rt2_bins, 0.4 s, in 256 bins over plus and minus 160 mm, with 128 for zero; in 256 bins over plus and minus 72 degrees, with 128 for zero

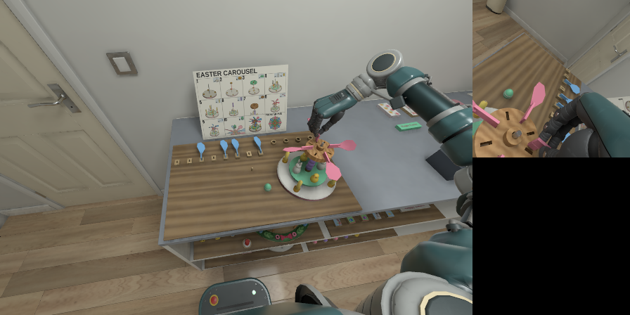R 509 -350 215, 3 4 -100, 2 100 4, 0, tips 15 38 124, 23 54 125, 6 52 126, -10 42 57, -22 41 52. Base. Camera 127 -18 619, 61 -9 -79, -15 -99 0

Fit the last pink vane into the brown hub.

0 128 126 128 129 127 130 255 128 128 128 128 128 128 128 128 128 128 128 128 128 128 128 128 128 128
